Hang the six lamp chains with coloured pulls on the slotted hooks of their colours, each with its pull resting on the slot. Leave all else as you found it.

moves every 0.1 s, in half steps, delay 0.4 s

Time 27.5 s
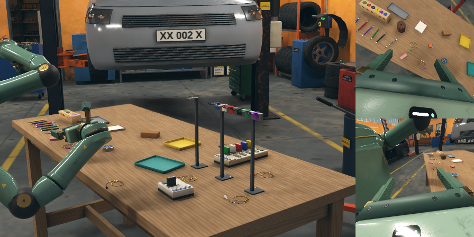C514 R402601630440507580578487561110e386635549 L342579761546573550577495436110e370562690

hold
R497492500e504488489 L497494500e498486494
R497478500e506462474 L496480498e491464484
R496462498e506436466 L495460497e485444476
R495448497500500497500e504422468 L495448497502500499500e481434474
R496444498e505420475 L496444498e481436477
R500450500500500500500e501430483 L500450500500500500500e484446482
R503458500e498438488 L501456502e487454485
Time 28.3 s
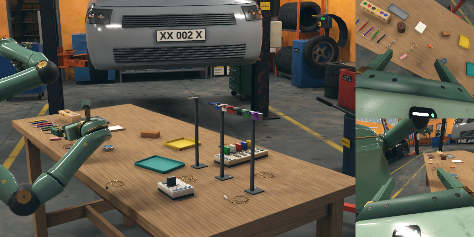C514 R401597630440507579578487561110e388628544 L342575761546573550577495436110e368556688

R500460500e497440490 L500460500e488458486
R500460500e497440490 L500460500e488458486
R500468500e495444491 L502468499e491464486
R503486500e495460491 L503484500e497478490
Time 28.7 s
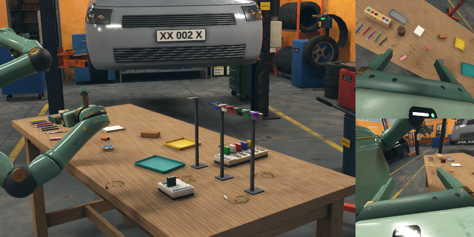C514 R401587630440507579578487561110e388613541 L341564761547573550577494436110e364544683

Re498480494 Le498492494
R500502500498500501500 L500502500498500501500
L500500500
hold
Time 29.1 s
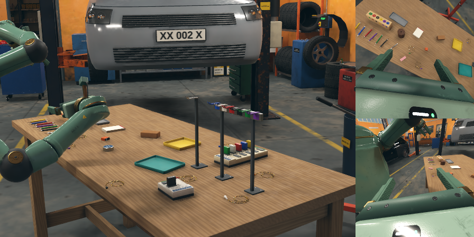C514 R401581630440507579578486561110e387601539 L342558761547573550577494436110e363537681

L497496500
L496498501501500502500
R500498500 L490504506502498506500
L479510512503494513500
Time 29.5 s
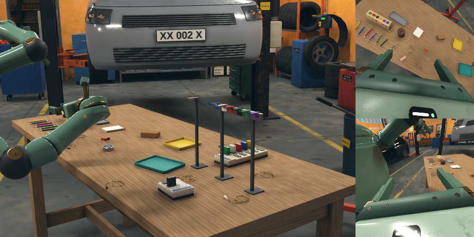C514 R402581630440507579578487561110e387601538 L342559761546574549577494436110e363536681

L467518520504488520500
L454522529508486528500e508538519
L440522535510482536500e509550523
L427518538513478544500e509562526
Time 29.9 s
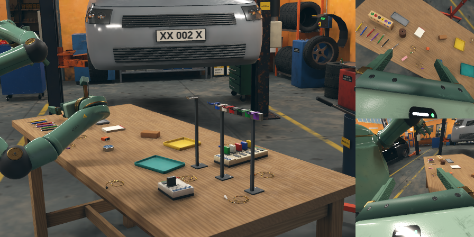C514 R402581630440507579578487561110e387601538 L340559763542575551578499438110e363538682

L414512541518476553500e507578530
L408498543522474560500e503588534
L403480543527472566500e497600537
L403460540531472571500e490608537
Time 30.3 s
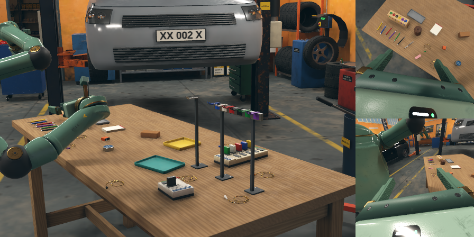C514 R401581630440507579578487561110e387601538 L328564769516579560583523448110e365548687

L412436535536474577500e478616539
L431410530543478584500e467626538
L460390521547482589500e454630536
L496374511550486594500e440630535
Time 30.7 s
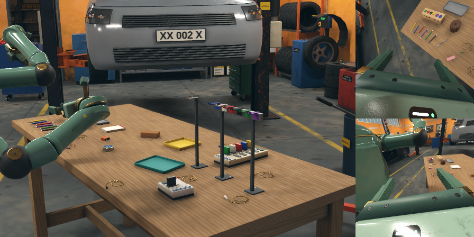C514 R402581630440507579578487561110e387601538 L309560778470564571570565471110e365567694

L537370500555494595500e425628532
L585376489557502598500e412624530
L631396475557512601500e400616527
L673428463557520604500e389606523
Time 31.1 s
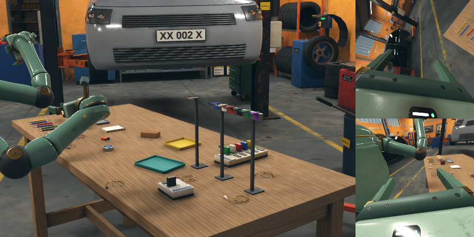C514 R402581630440507579578487561110e387601538 L300539782436509576519598504110e356592702

L703470452553528602500e379592521
L721520439547536602500e373578521
L726572427541542601500e371564518
L717622416534548599500e371548515
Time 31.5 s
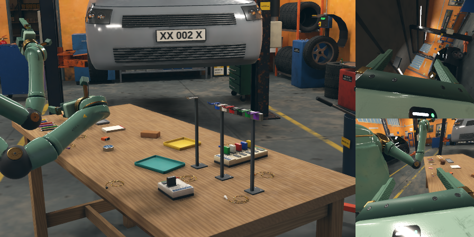C514 R402581630440507579578487561110e387601538 L326518778460440569454578542110e337615707

L695664408529548596500e371534515
L655694408524544593500e377520515
L612708418521538587500e384508512
L571710429522530581500e394500514
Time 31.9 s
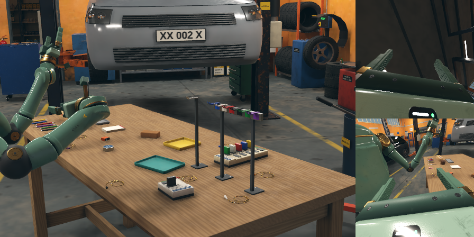C514 R402581630440507579578487561110e387601538 L371530764531418549435519574110e312628710

L537700445522522576500e404490513
L511684454523520567500e415486511
L492662462521516558500
L481642469517514551500
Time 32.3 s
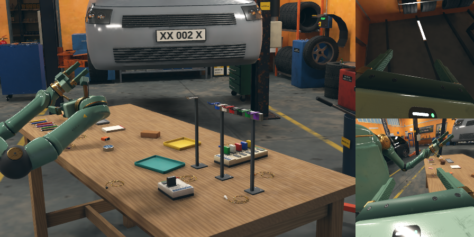C514 R402581630440507579578487561110e387601538 L397572747583450523459473587110e289631712

L479616476514512541500e452482512
L479590481509512532500e467484510
L483562486507508523500
L488534492504504515500
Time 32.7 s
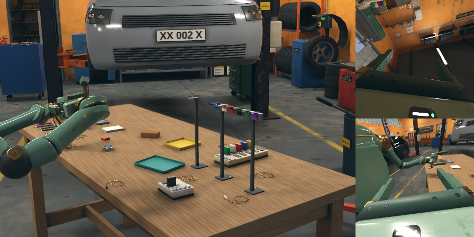C514 R402581630440507579578487561110e387601538 L396606739599487508487449585110e274628714

L495514497
hold
hold
hold
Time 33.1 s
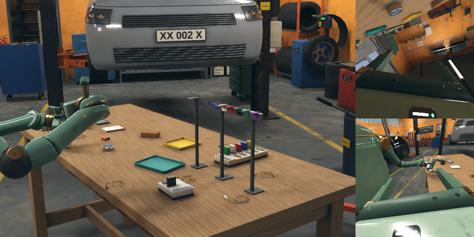C514 R402581630440507579578487561110e387601538 L393621736600504502501443582110e268626715

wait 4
L496500498498502504490
L492502499496502511462
L486508502494500521500
L480514504489500530468
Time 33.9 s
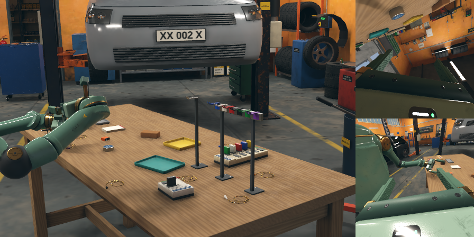C514 R402581630440507579578487561110e387601538 L393621736600505502501443582110e268626715

L473520505485498541500
L465524506483496551481
L462528508483494557500
L461528507482494560500e507442567
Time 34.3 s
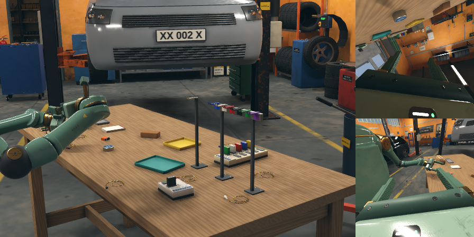C514 R402581630440507579578487561110e387601538 L391622736599515501508446584058e267625716

L463528505482492560500e516432575
L461528504482492560500e523420577
L463530505482490560500e532414575
L464530504485490557497e540414566
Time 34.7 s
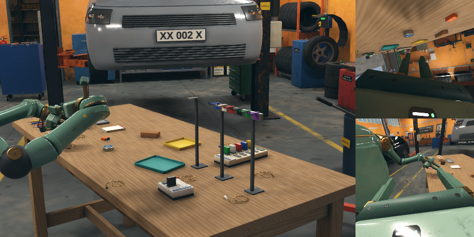C514 R402581630440507579578487561110e387601538 L383628737587549500521462590024e267617726

L469532503489490552500e544432549
L474532504491492542500
L484530503493494529500
L491528502497496518500
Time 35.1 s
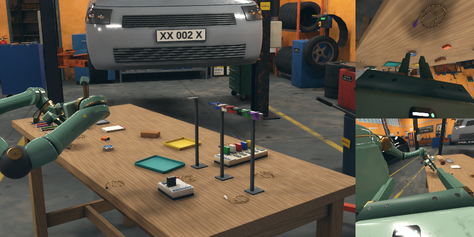C514 R402581630440507579578487561110e387601538 L376634739560580498525484595023e273601740

L497522500499498511500
L500516497
hold
hold
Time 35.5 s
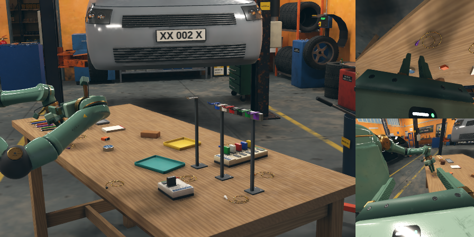C514 R402581630440507579578487561110e387601538 L371640740537593496522496597021e279595744

hold
L501508502
L504516502
L507528499499502498500
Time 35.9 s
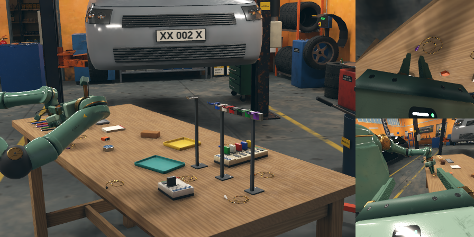C514 R402581630440507579578487561110e387601538 L371643739533594496522497598021e281596744

L510536499499504498500
L508538501
L507530502
L505522503
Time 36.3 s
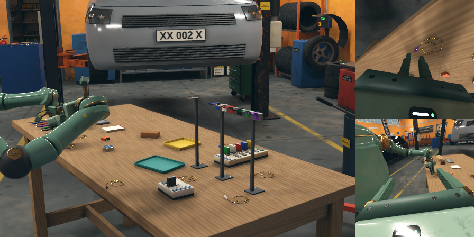C514 R402581630440507579578487561110e387601538 L372646740534594495522497597021e281599743

L504516502
L503514503
L503516503
hold
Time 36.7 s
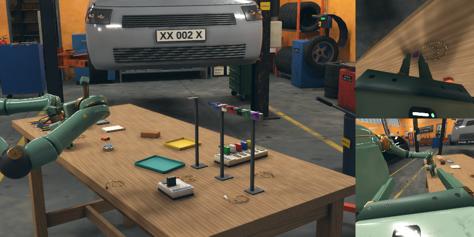C514 R401581630440507579578487561110e387601538 L374653740534594495523497597021e283603740

hold
L500512503
L500510503
L497506503
L494502502500500500479
hold
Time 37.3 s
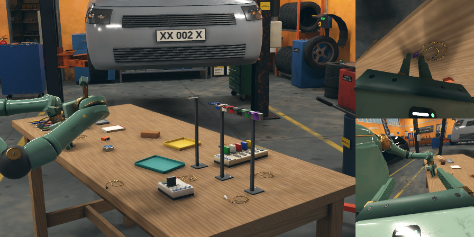C514 R401581629440507579578487561110e387601538 L374653740534594495523497597021e283603740

hold
hold
hold
hold
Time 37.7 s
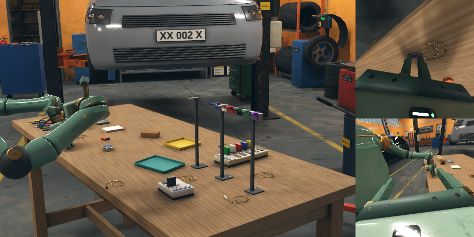C514 R402581630440507579578487561110e387601538 L374653741534594495523497597007e282602741

R496504498503502500500 L499496498
R492512496506504500500 L500488497
R485522492508506501500 L500476494e503496503
R480530488511508501500 L504462492502498499500
R478532487514508501500 L508450488502496499500
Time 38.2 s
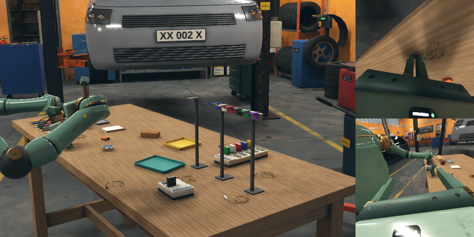C514 R401581630440507580579487560110e387601538 L373652741534594495523497597007e282602741

R480532488513508502500 L511438485500496497500
R484526490510506502500 L514426480500496497500
R489518493506504500500 L515416477502494496500
R495508497503502500500 L519406473500492494500
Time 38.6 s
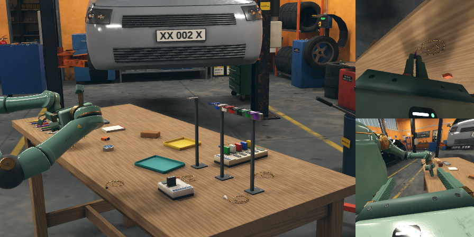C514 R398587628444501583582483555110e381609534 L374645739535594496522496597007e283600742

L521400472500492494500e533472511
L522396471500492494500e542476509
L523398468502492493500e549474508
L526400465502492493500e553472507
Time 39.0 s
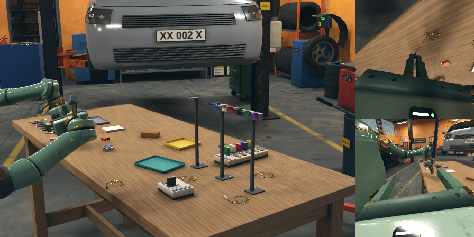C514 R395591626447496585584481551110e376613531 L378628735538593499517494598007e287593746

L526400465502492493500e561468504
L527402461501492492500e565466500
L531406456501492492500e570464496
L535412452499492490500e575462489
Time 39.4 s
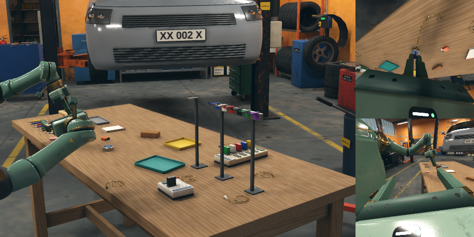C514 R395591627447496585584481551110e376613531 L383607728542591502511492599007e297587747

L539420446501492489500e575462484
L543428440502492487500
L547434432502492487500
L550442426501492486500
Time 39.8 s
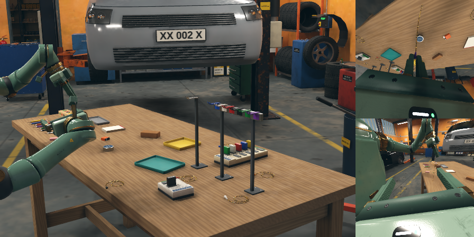C514 R395591627447496585584481551110e376613531 L389588720547588506504491600007e311580747

L555448422501492486500e582466454
L556456418500492487500e581472447
L558460417500492487500e577472443
L558464414501494486500e570476441
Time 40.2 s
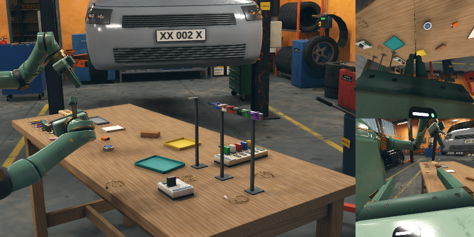C514 R395591627447496585584481551110e376613531 L399574706554583510497490599007e328571741

L558466414500494484500e567476433
L558466414498492486500e564478424
R499500498 L558466414498492486500e559480421
L555470419500494487500e550484423
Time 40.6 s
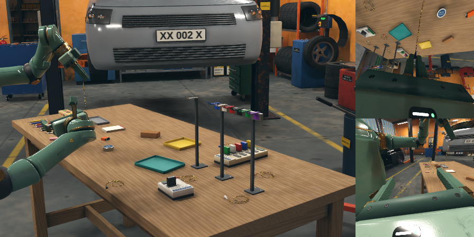C514 R395591627447496585584481551110e376613531 L412566689561578514490490599007e344564729

L552474425498496488500e543488424
L544476434499496490500e536490428
L537478442498496491500e526490438
L529484454499498493500
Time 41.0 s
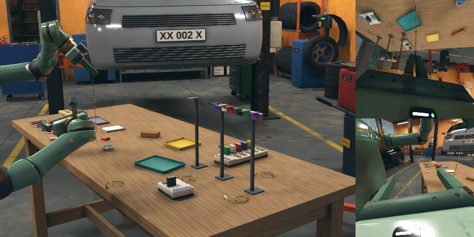C514 R395591626447496585584481551110e376613531 L424559672566573518484491598007e357559713

L524488464499498493500
L517492477
L511494485
L503496495499500498500
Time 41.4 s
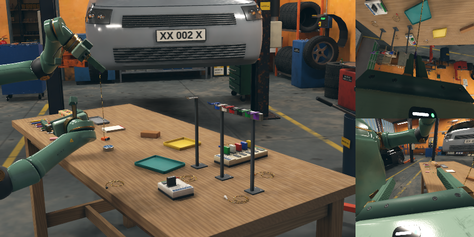C514 R395591626447496585584481551110e376613531 L433555659570569519480493598007e363556700

hold
hold
hold
L499500498
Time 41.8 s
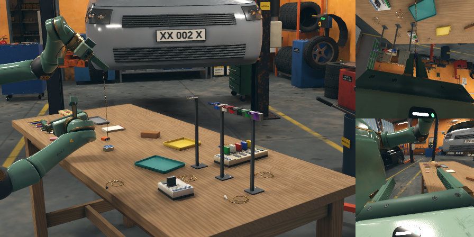C514 R395591626447496585584481551110e376613531 L435553656571568520479493598007e364555696

hold
hold
hold
B502499499
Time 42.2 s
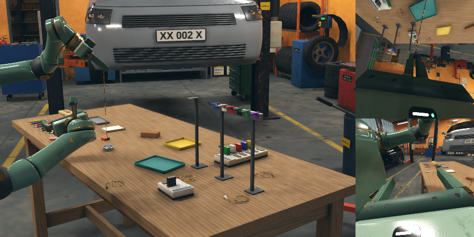C514 R395591626447496585584481551110e376613531 L435553656571567520479494598007e364556696

B504498499
B506497498
B507497497
B509496496
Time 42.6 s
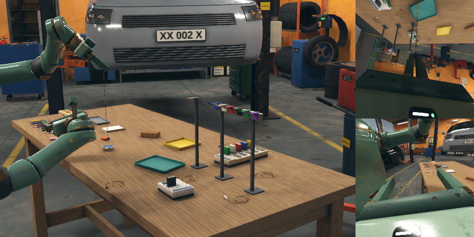C514 R396591626447496585584481551110e376613531 L435553656571567519479494598007e364556696

B511495496
B513494496
B515493495
B516492494
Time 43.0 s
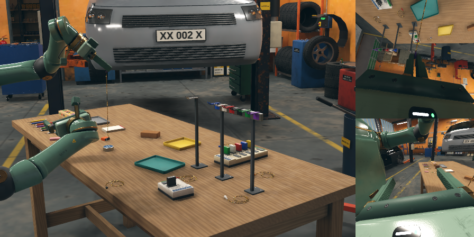C514 R399591625448496585584481550110e378613530 L439554654571567519480494598007e368556695

B518491493
B519491493
B520490493
B521490492
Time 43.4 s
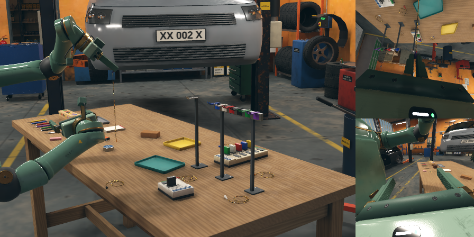C514 R406591622449496586585481549110e384613527 L446554651572567518481494598007e376556692

B523489492
B524489491
B525488491
B526488490
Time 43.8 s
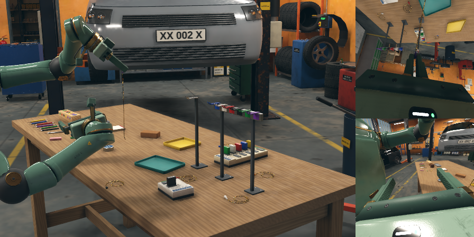C514 R415591618451496587586481547110e391613524 L456554646572567516484494598007e387556689

B527487490
B527487490
B527487490
B528487490
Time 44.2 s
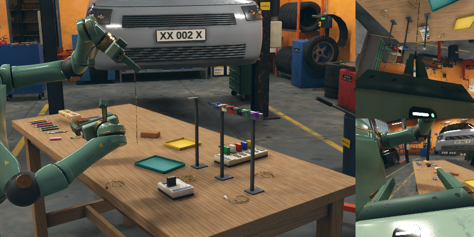C514 R426591613453496588587481545110e400613519 L468553639572567514486494599007e400556684

B528486490
B528486490
B527487490
B528487490
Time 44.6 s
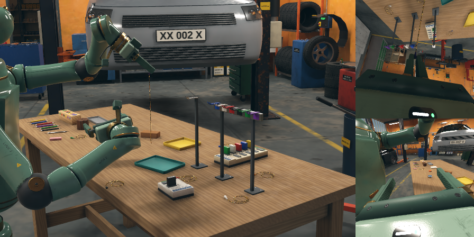C514 R439591606456496590588481543110e410613513 L481554632573567512489494599007e414556679

L498498501 B527487490
B527487490
B526488491
B525488491
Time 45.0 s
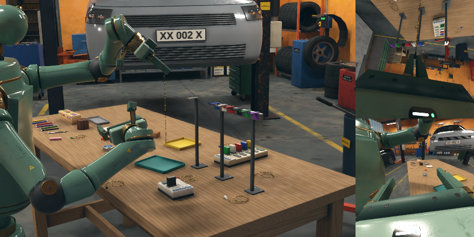C514 R451591600459496591590481540110e419613508 L494554624573567510492494599007e429556673

B524488491
B524489491
B523490492
B521490492
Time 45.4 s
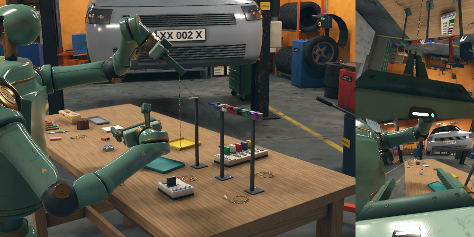C514 R463591593461496592591481538110e428613502 L507554616573568508495494600007e442555667

B520490493
B518491493
B517492494
B515493494
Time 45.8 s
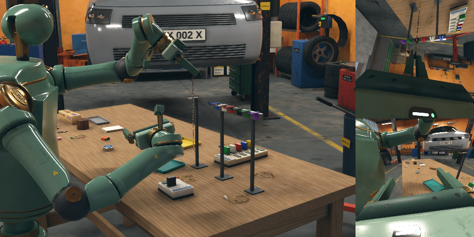C514 R473591587463496593592481535110e436613497 L517554609573568506497494600007e454555661

B514494495
B512494496
B510495497
B508496497
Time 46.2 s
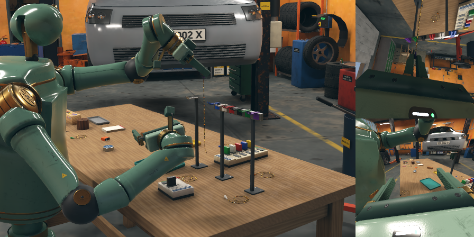C514 R480591582465496594592481534110e441613493 L525554603574568505499494600007e463555657

B506497497
B505498498
hold
hold
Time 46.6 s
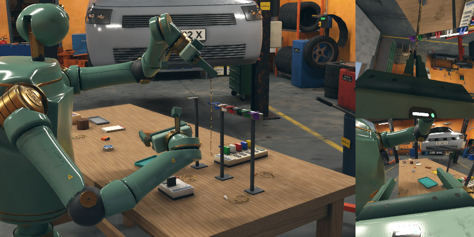C514 R484591579466496594593481533110e445613490 L530554599574568504500494600007e468555654

hold
hold
hold
hold
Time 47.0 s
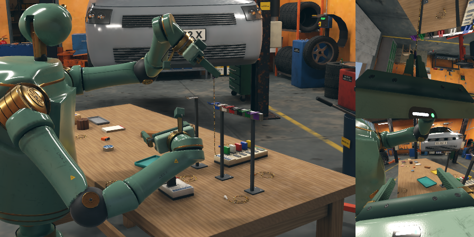C514 R486591578466496594593481532110e446613489 L531554599574568504500494600007e470555653

hold
hold
hold
hold
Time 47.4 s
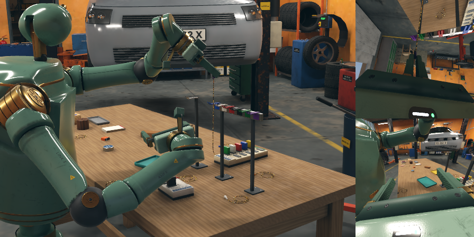C514 R486591578466496594593481532110e446613489 L531554599574568504500494600007e470555653

hold
hold
hold
hold
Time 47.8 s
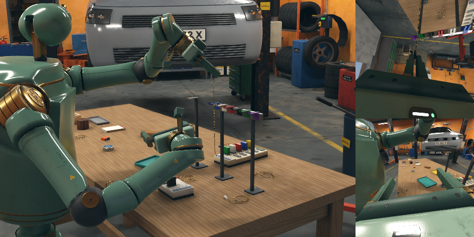C514 R486591578466496594593481532110e446613489 L531553599574567504500494600007e469555653

hold
hold
hold
hold
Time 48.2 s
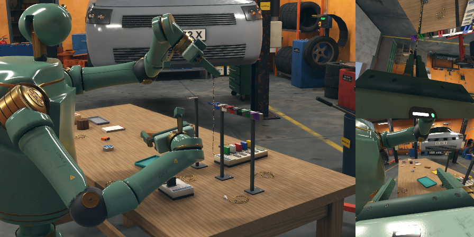C514 R485591578466496594593481532110e446613489 L531553599574567504500494600007e469555653

hold
hold
hold
hold
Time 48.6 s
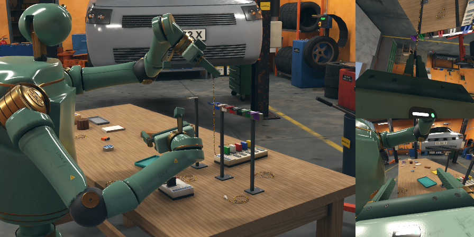C514 R485591578466496594593481532110e446613489 L531553599574567504500494600007e469555653

L502502499
L507508496498500501500
L516516494498498504500
L523522491498498504500
L531530487498496504500
L538538483497496505500
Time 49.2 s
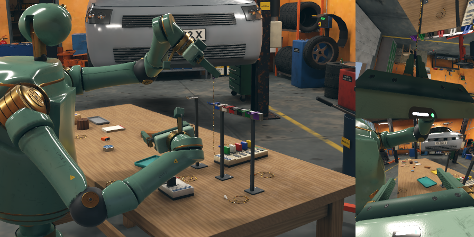C514 R485591578466496594593481532110e446613489 L531554598573568504500494600007e470556653

L544544481495496507500
L547548481495496507500
L547546484495496507500
L545542485497496505500
